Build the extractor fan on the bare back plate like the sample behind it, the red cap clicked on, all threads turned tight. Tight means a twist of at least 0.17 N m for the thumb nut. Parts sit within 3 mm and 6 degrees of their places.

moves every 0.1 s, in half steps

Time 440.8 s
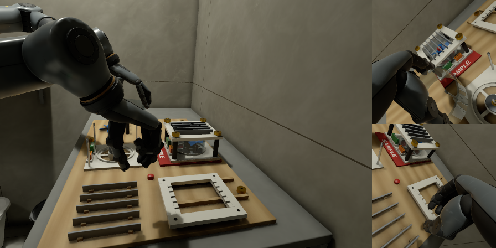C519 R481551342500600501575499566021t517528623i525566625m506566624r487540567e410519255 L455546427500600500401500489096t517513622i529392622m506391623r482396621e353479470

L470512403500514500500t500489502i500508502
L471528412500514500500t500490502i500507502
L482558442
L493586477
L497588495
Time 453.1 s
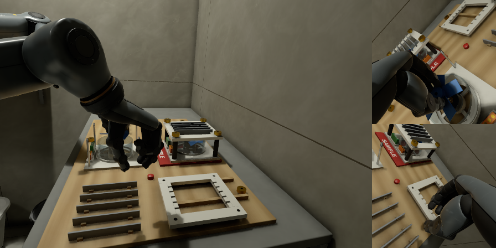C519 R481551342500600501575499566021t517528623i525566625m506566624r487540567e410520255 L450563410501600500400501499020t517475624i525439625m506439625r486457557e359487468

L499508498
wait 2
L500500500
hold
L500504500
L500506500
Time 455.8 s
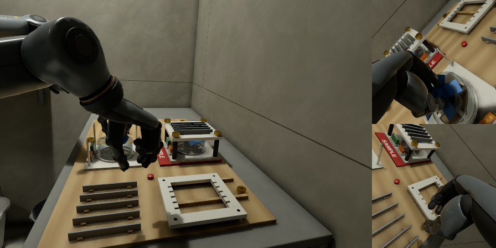C519 R480551342500600501575499566021t517528623i525566625m506566624r487540567e410520255 L450566409501600500400501499020t516475624i525440624m506439625r486457557e360490468

Lt501487497m500507497
L501500502
hold
L500500500
hold
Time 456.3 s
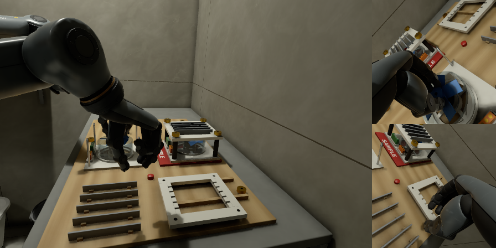C519 R481551342500600501575499566021t517528623i525566625m506566624r487540567e410520255 L450566409501600500400501499019t516475624i525440625m506439625r486457557e360490468

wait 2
L498502501t502486497i500506498
L498508501t502484497m500508497
L499514503t502483496i499507497
L499518503t502481495i499508497m500509496
L501524502t502479494i499509497m500510496
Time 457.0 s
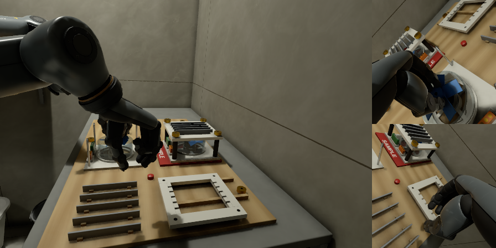C519 R480550342500600501575499566021t517528623i525566625m506566624r487540567e410520255 L449567409502600500400502499019t516475624i525440624m506440625r486457557e360490468

L501528502t502478494
L499526503
L499524503t503478494
L501526502
L501528502
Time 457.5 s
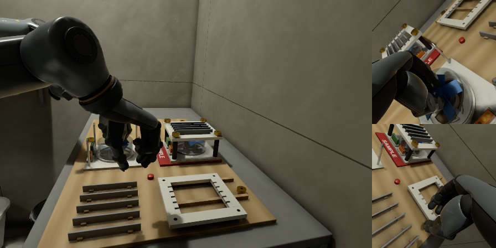C519 R480551342500600501575499567021t517528623i525566625m506566624r487540567e410520255 L450571409502600500400502499018t516475624i525440624m506441625r486457557e361493468

L499526503
L499526503
L499532503
L499536503
L499540503
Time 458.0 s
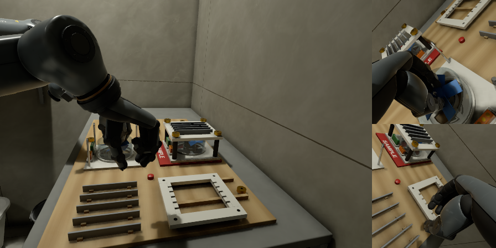C519 R480550342501600501575499567021t517528623i525566625m506566624r487540567e410520255 L450571409502600500400502499018t516475624i525441624m506441625r486457557e361494468

hold
L500542504
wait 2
R509502522 L497520504t502486497i500505499m500506498
R513500543 L496502505t500498500i500501500m500501500
R512508563500498500500 L497498504t500502500i500500499m500500499
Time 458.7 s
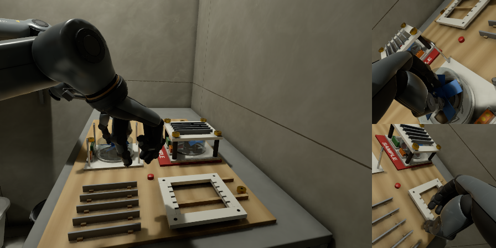C519 R482551348500600501575499566021t517528623i525566625m506566624r487540567e412521258 L450571409501600500400501500020t516476624i525440625m506439625r486457557e361493468

R509514579500494500500 Lt500502500i500499500m500499500
R506524587500494500500 Lt500502500i500498500
R507532588499494498500 L498498501i500497500m500498499
R507542584499494498500 L501494502t500506500i501490500m500490499r500501503
R507548575502494499500 L501484502t500504500i501487500m500487499r500501505
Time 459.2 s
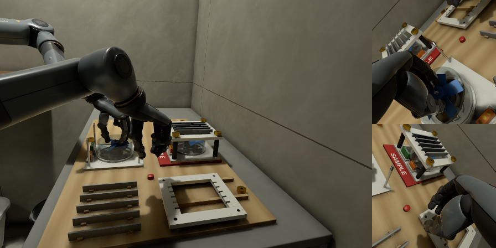C519 R483559371499600500571500571021t517528623i525566625m506566624r487540567e419525276 L449570410501600500400501499031t516480624i525433624m506433624r487458558e360493468

R504554556502496499500 L500466504t501501500i501490500m500490500r500501505
R502556535501496497500 L497452515i500496500m500497500r500501505
R499544516 L492452547t501498499i500501500r500501505
R498526505 L491456579r500501504e447460516
R500512500 L487466599t500499500
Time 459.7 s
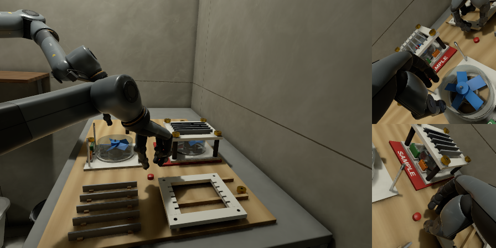C519 R484570378500600501569499572021t517528623i525566625m506566624r487540567e419530284 L448559423501600500400501499036t517479623i526428624m506427624r487459566e352485471

R500504500500500500500 L487478606501500502500
L488488607
L488494607
L488500607
L488502605
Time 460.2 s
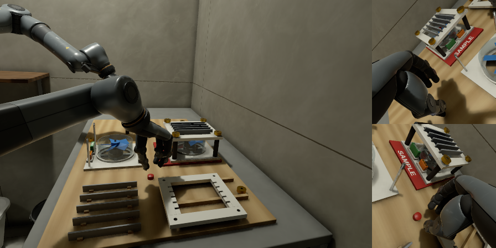C519 R484571378500600501569499572021t517528623i525566625m506566624r487540567e419530284 L444556452501600500400501499035t517479624i526428624m506427624r487459566e337481474

L488506596499498503500e480490501
L491512583e487490500
L495516552500500500500
L498520521
L499512503
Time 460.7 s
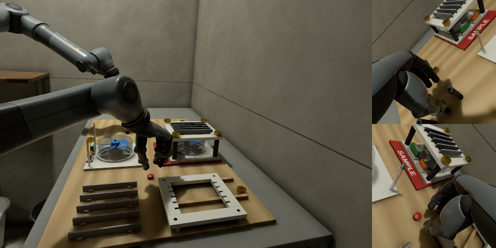C519 R484571378500600501569499572021t517528623i525566625m506566624r487540567e419530284 L442560467500600499400500499035t517479624i526428624m506427624r487459566e334480475

hold
L500500500
hold
R499502503 L500500500
R494518510
R489534519500502500500
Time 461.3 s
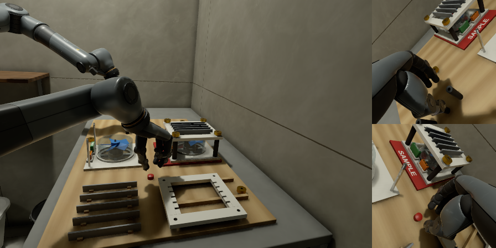C519 R484572379500600501569499572021t517528623i525566625m506566624r487540567e419531285 L442560467500600500400500499035t517479624i526428624m506427624r487459566e334480475

R492544515
R495544507t500503500i500497500m500498500
R498530501t500505500i500495500m500496500
R500510500m500496500
Rt500504500i500495500m500496500
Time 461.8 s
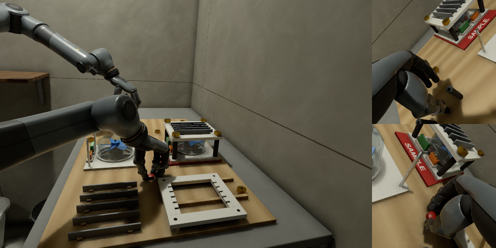C519 R483581381500600501570499572015t517531623i525563625m506564624r487540567e418535287 L442560467500600500400500499035t517479624i526428624m506427624r487459566e334480475

R498500501t500504500i500495500m500496500
Rt500499500i500499500m500496500
Rt500501500i500498500m500499500
Rt501506498i500497499m500499499r500500499
Rt501509498i500496499m500499499r500500497
Rm500498499
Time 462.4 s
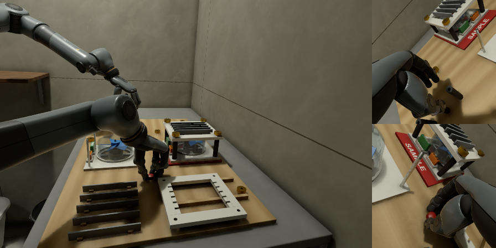C519 R482581382500600501570499572011t517532624i525560625m506561624r487540566e417535287 L442560467500600500400500499035t517479624i526428624m506427624r487459566e334480475

Rt501508498i500495498m500497499r500500497
R502496499t501508498m500496499r500500497
R500478500r500500497e506486495
R497456504500498500500r500500497
R491432509500490500500t501509498r500500497
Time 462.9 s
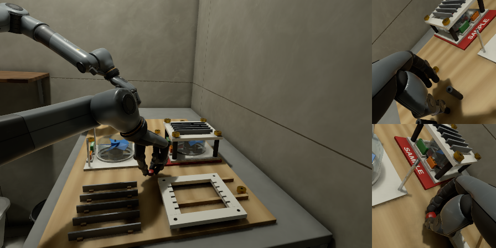C519 R482576382500600501569499572010t517533624i525559625m506560625r487540561e419532287 L443560467500600500400500499035t517479624i526428624m506427624r487459566e334480475

R483416515500480500500
R469414527500476500500r500501497
R457424538501476502500t501509497
R443440547501476502500m500496498
R434452556500476500500t501510497i500494499r500501499
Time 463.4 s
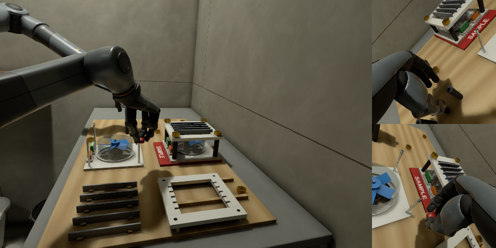C519 R472555390500600501552499585010t517533624i525560625m506560625r487541557e423525289 L442560467500600500400500499035t517479624i526428624m506427624r487459566e334480475

R430470561498476501500
R426488562498476501500e507492535
R426508562500476500500t501508498i500495498m500497499r500501499e501502533
R431528558500478500500e497512533
R446544543500480500500
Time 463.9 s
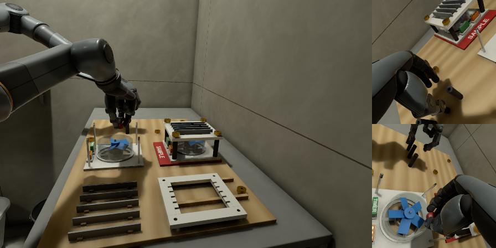C519 R452554406500600500532500595010t517533624i525559625m506560624r486543556e424524298 L442560467500600500400500499035t517479624i526428624m506427624r487459566e334480475

R465552529501484502500
R484544513501490502500
R495526503
R499512498
Rt501509497
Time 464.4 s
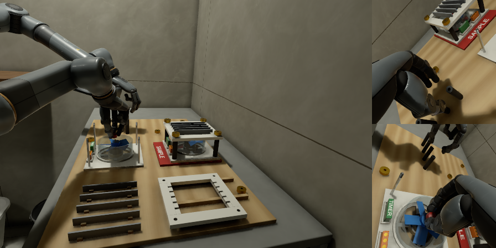C519 R447564410499600500524500597010t517533624i525559625m506560624r486543556e422528300 L442560467500600500400500499035t517479624i526428624m506427624r487459566e334480475

Rt501510497m500496498
hold
hold
R503502501
R504504500
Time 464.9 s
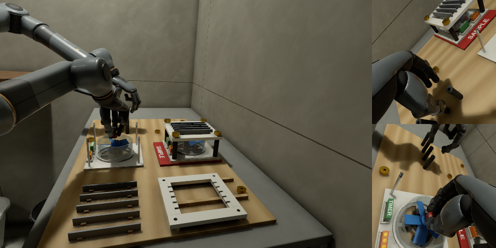C519 R448564410499600501524500597010t517533623i525559625m506560624r486543556e422528300 L442560467500600500400500499035t517479624i526428624m506427624r487459566e334480475

R504506500
R502508499
R500508500
R500508500
R500508500
